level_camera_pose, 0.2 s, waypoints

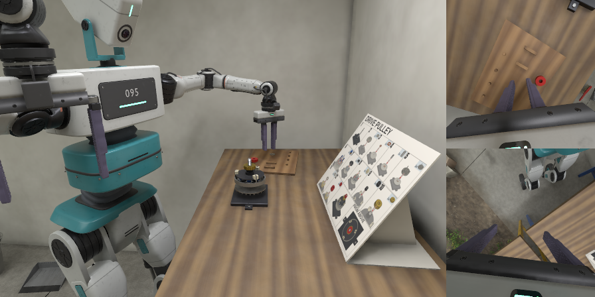R -275 172 418, 0 100 0, 82 0 57, 128. L 188 378 1206, 0 100 -1, -94 0 -35, 32. Camera 1273, -1 30 95, 100 5 0
R431543355500600500582500557128 L547594552500600499406500465032

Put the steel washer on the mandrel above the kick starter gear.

R431543355500600501582500557128 L551598563500600499406500465032
